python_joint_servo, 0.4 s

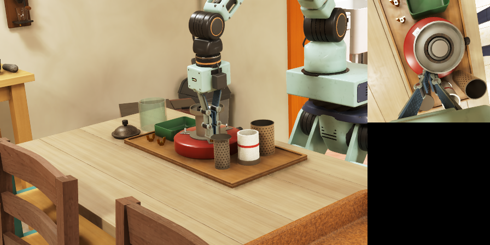R joints -14 39 -8 88 1 57 98, 562 61 80, -5 -7 -100, -100 2 5, 3. Torso joints 348. Base. Camera 1494 1187 547, -57 -77 -29, -79 61 -7
arm.servo_j([-0.244, 0.683, -0.139, 1.536, 0.026, 0.989, 1.708])
arm.gripper.move(0.003)
torso.move(0.348)
base.move(0.000, 0.000, 0.000)

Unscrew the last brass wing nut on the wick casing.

arm.servo_j([-0.149, 0.665, -0.006, 1.556, -0.069, 0.968, 1.188])
arm.gripper.move(0.000)
